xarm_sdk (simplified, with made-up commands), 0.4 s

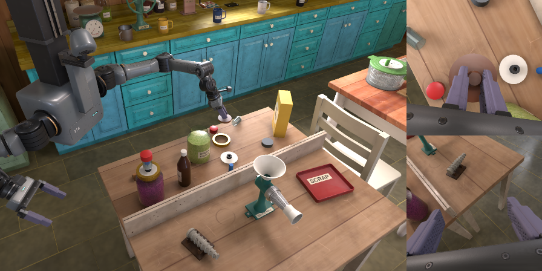R 348 -484 375, 74 23 -63, 29 -96 -1, 94. L 635 438 195, 46 13 -88, 26 -96 0, 21. Base. Camera 983 -870 1180, -26 72 -64, 94 35 2
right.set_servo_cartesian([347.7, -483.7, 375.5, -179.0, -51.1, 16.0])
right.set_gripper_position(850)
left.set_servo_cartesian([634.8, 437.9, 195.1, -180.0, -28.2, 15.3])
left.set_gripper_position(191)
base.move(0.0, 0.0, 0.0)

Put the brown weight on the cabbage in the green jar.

right.set_servo_cartesian([347.8, -483.4, 375.7, -179.0, -51.0, 16.0])
left.set_servo_cartesian([585.7, 373.5, 251.0, -180.1, -27.8, 10.6])
left.set_gripper_position(0)
